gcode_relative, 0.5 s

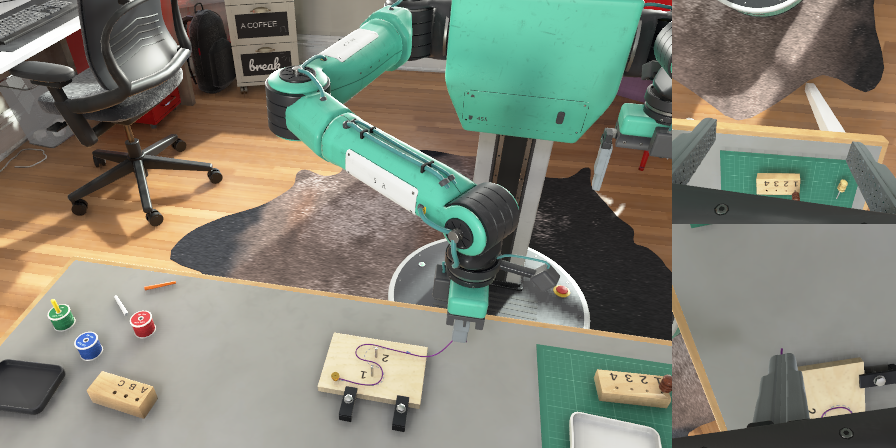R 664 -37 859, 0 -1 -100, 100 9 0, 0. L 430 182 995, 0 0 -100, 0 100 0, 110. Camera 1214 -19 1488, -73 -27 -63, -31 95 -4

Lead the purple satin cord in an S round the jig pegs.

T1 G91 G1 X-4.2 Y27.8 Z-54.0
